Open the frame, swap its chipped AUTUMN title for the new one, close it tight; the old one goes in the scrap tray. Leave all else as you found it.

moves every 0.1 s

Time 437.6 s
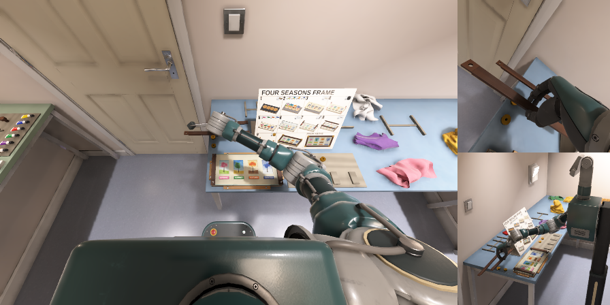C562 R484656363500600501495499600015t515529625i523559625m507558626r490543556l478542551e556610295 E500562

R504501446e520512478
R513501447499501500500e525511476
R523501451
R530501454
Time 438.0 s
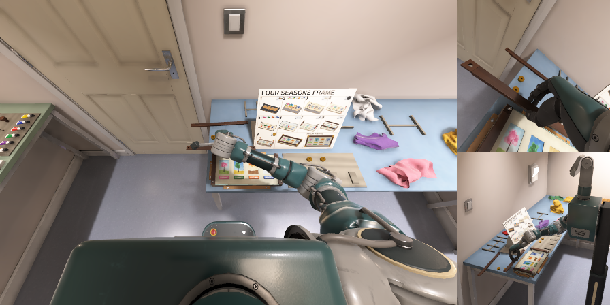C562 R491656341499600501496499600015t515529625i523559625m507558626r490543556l478542551e567615285 E500562

R533501455
R533501455499501499500
R532501455e537493471
R532501456e538488470
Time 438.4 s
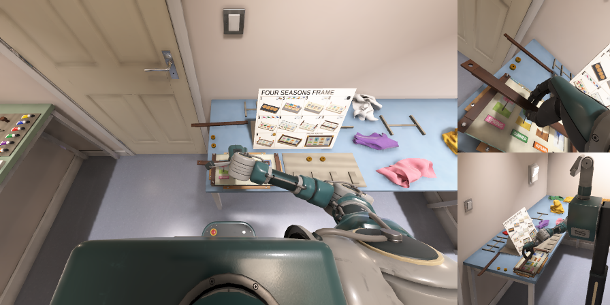C562 R506657322500600500497500600015t515529625i523559625m507558626r490543556l478542551e583614271 E500562

R532501457500501500500e537486469
R530501460e534484470
R523502468499501500500e526485476
R515504478
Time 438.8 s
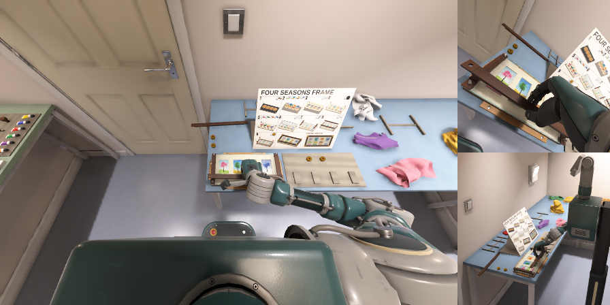C562 R517657307499600500498500600015t515529625i523559625m507558626r490543556l478542551e597608259 E500562

R508509488
R503512495
R500509498
hold
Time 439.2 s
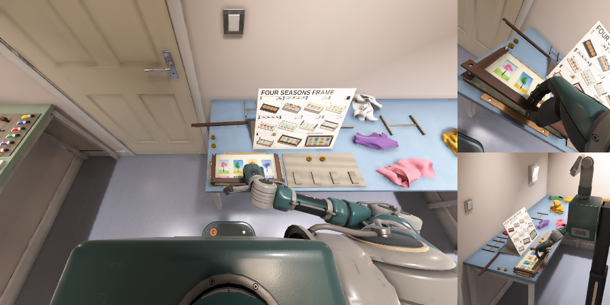C562 R519661305500600500498500600015t515529625i523559625m507558626r490543556l478542551e599607256 E500562

Rt500516496m499491496
hold
hold
R498504500500499498500
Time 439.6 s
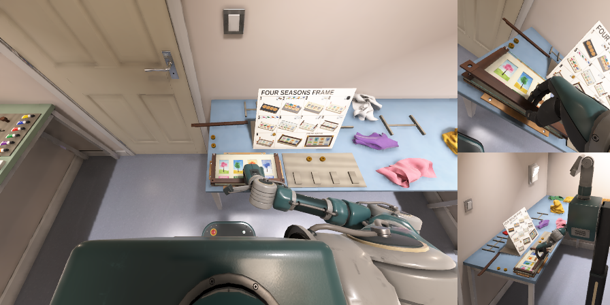C562 R519661305500600500498500600015t514529625i523559625m506558626r490543556l478542551e599607256 E500562

R498508500500498497500
R498506500
R499503499
R499503499
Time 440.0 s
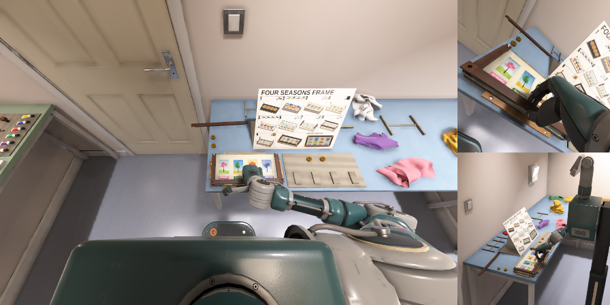C562 R519664305502600499496501600015t514529625i523559625m506558626r490543556l478542551e598608256 E500562

hold
R500502500
hold
R500503501
hold
R500503500
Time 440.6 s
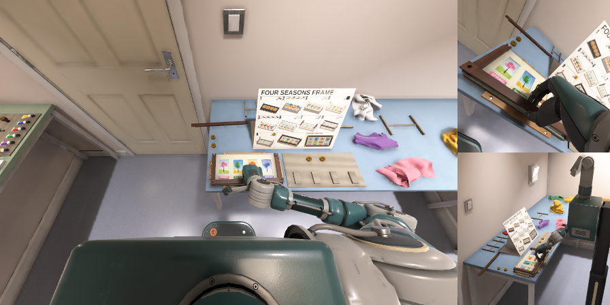C561 R519664305502600500496500600015t514528625i523558625m506558625r490543556l478542551e598608256 E500562

R500503498
R500504497
R500504497
R500505497
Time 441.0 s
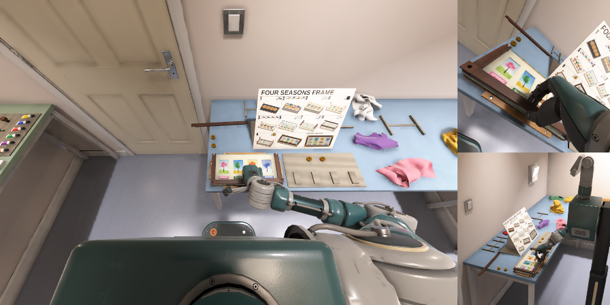C562 R519664305502600500496500600015t514528625i523558625m506558625r490543556l478542551e598608256 E500562

hold
R500506498
R500507498
Rt502518495i500494498
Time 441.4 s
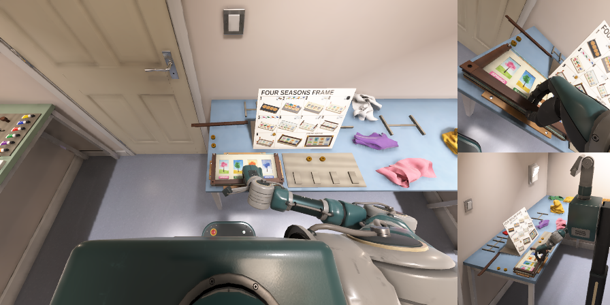C562 R519665305502600500496500600015t514528625i523558625m506558625r490543556l478542551e598608256 E500562

R500506498
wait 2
R499500498
R499496499
R499492499501500500500
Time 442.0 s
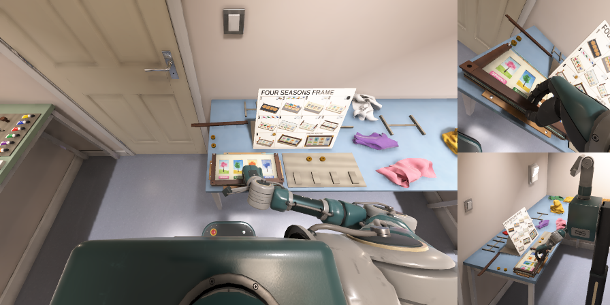C562 R519664305502600499496501600015t514528625i524558625m506558626r490543556l478542551e598608256 E500562

R499490500
R499493499
hold
hold
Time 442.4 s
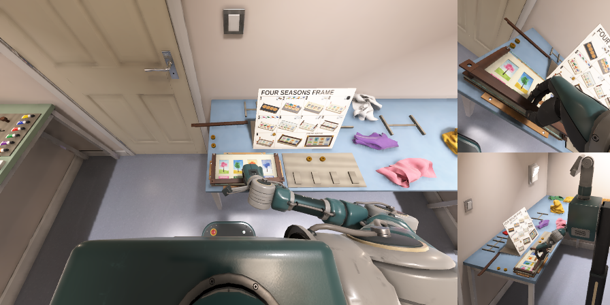C562 R519661305502600501496500600015t514528625i524558625m506558626r490543556l478542551e598608256 E500562

R499499500
hold
hold
hold
R499504499500501499500
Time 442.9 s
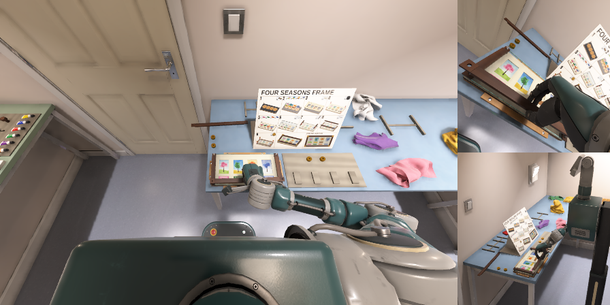C562 R519661305502600501496500600015t514528625i524558625m506558626r490543556l478542551e598608256 E500562

R500507498500503498500
R499506498
R499504499500501499500
R499503499
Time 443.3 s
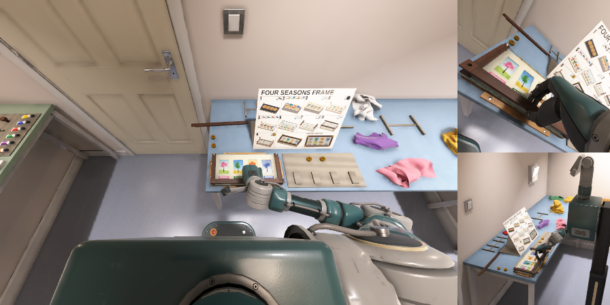C562 R519664305504600500499500600015t514528625i524558625m506558626r490543556l478542551e597609255 E500562

R499502499
R499501500
R499500501
R499500501
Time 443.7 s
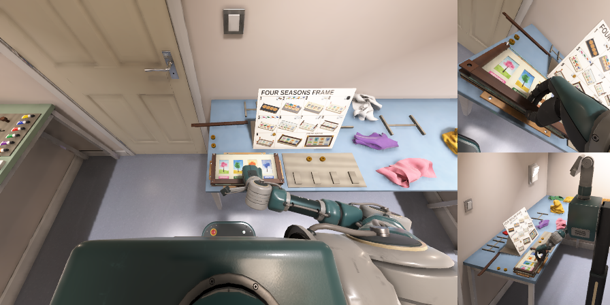C562 R519665305504600500499500600015t514528625i524558625m506558626r490543556l478542551e596610255 E500562

R499500501e502497504
R499500501
R500500501
R500500499
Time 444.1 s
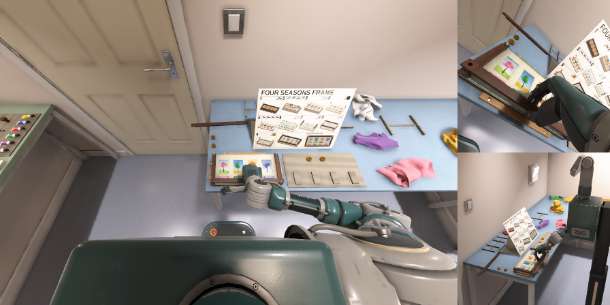C562 R519665306504600500499500600015t515528625i524559625m506558626r490543556l478542551e597609257 E500562

R499500497
R499500496
R499500497
R499500497
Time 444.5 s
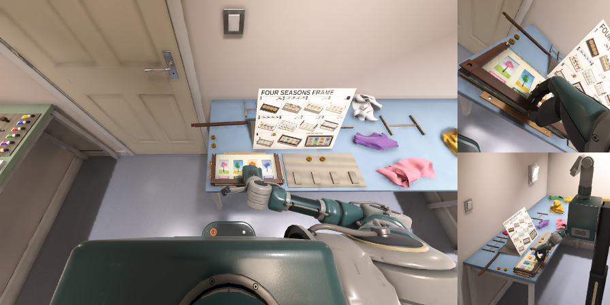C562 R519665305504600500499500600015t515528625i524559625m506558626r490543556l478542551e597609256 E500562

R499500497
R499500496
hold
R499501497t502516496i498492498
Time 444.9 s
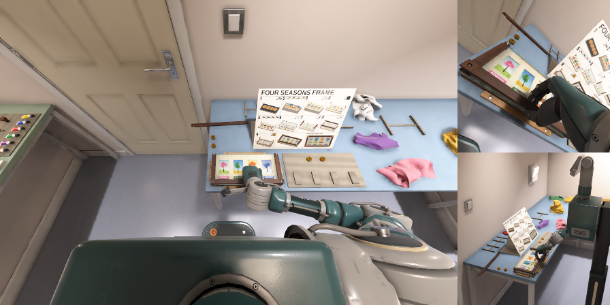C562 R519665304504600501499499600015t515529625i524559625m507559626r490543556l478542551e597609255 E500562

R499501498
R499502499
hold
R499502499
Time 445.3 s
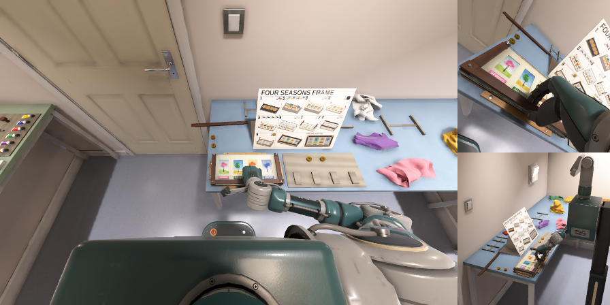C562 R519666305504600501499500600015t515529625i524559626m507559626r490543556l478542551e597609256 E500562

R499502500
hold
hold
R499500499
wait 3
R499501498
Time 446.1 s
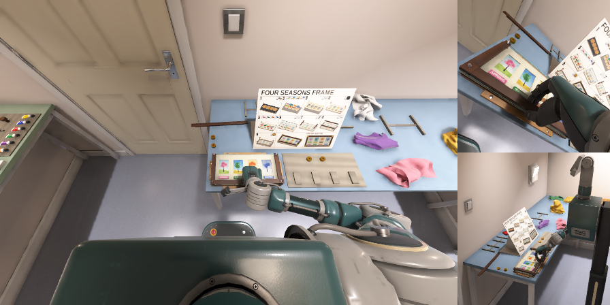C562 R519666305504600500499500600015t515529625i524559626m506559626r490543556l478542551e596609256 E500562

R498501498
R497501497
R497501497
hold
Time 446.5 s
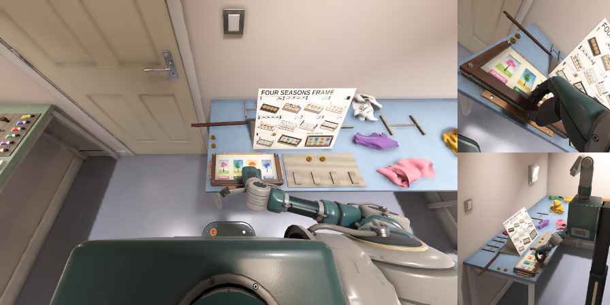C562 R518667304504600501499499600015t514529625i524559626m506559626r490543556l478542551e596610255 E500562

R498501497
R501501497
R503501498
R503502498
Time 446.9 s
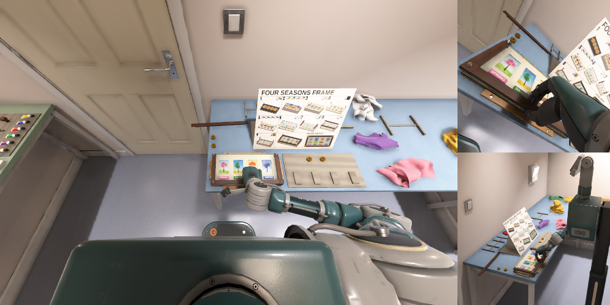C562 R519667304504600501499499600015t515529625i524559626m507559626r490543556l478542551e597609255 E500562

hold
R500502498
R498502499
R498502499
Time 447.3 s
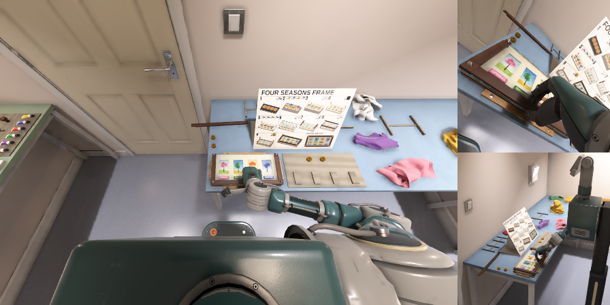C562 R519668304504600501499500600015t515529625i524559626m507559626r490543556l478542551e597610255 E500562

R499502499
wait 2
R499501499t501508498i499496499m500495498
Rt500501500i500500501m500500501
R499500497t500499500i500501500m500501500
R499500496t500499500i500502500m500502500
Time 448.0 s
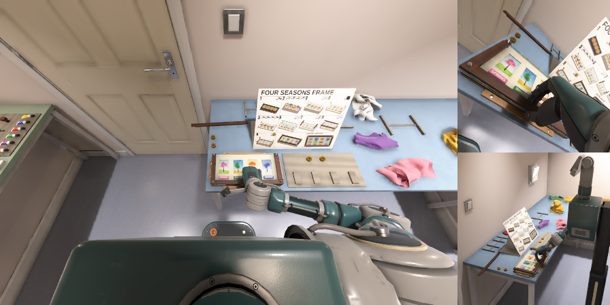C562 R519667305504600501499499600017t515528625i524560626m507560627r490543556l478542551e596610255 E500562

R499500496t500498500i500502499m500502499
R499500495t500497499i500502499m500502499
R499499495t500493499i500508499m500509498r500500503l501498502
R499499495t500496499i500508499m499509498r500499504l500499503
